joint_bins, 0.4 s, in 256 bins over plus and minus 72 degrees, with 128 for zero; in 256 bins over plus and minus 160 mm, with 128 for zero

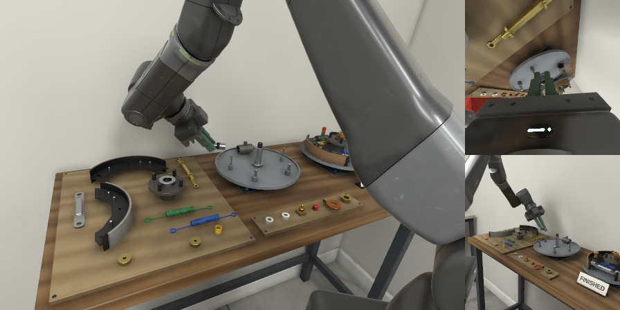R joints -59 55 77 -43 70 -16, 503 371 95, 45 -50 -74, 89 26 37, 8. Torso joints 495. Base. Camera -142 242 386, 90 9 -43, 15 -99 9

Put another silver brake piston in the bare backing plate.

140 144 110 126 131 74 1 128 128 128 128
